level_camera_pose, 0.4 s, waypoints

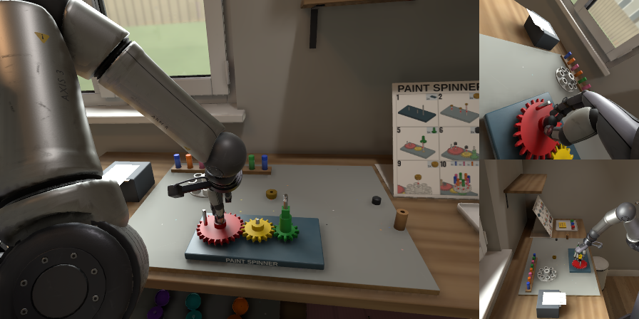R -64 358 499, 0 100 0, -18 0 98, 15, tips 13 23 105, 21 51 106, 6 51 105, -8 34 53. Base. Camera 435, -3 43 90, 100 6 0
R484590375500600500482500598015t500500500i500500500m500500500r500500500 B500500500

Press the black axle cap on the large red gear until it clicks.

R484589375500600500482500598022t500496500i500504500m500504500
